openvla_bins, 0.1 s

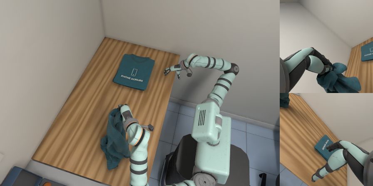R 221 -116 1320, -5 56 83, -96 -27 12, 81, tips 13 -10 103, 18 89 104, 3 90 105. L -82 83 907, -33 4 94, 33 94 8, 0, tips 13 -32 105, 18 -42 105, 4 -42 106. Base. Camera 2061, 5 -55 -83

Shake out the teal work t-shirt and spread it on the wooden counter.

128 128 128 128 128 128 255 128 128 128 128 128 128 128 128 128 127 122 113 135 121 126 0 128 128 128 128 128 128 128 128 128 128 128 128
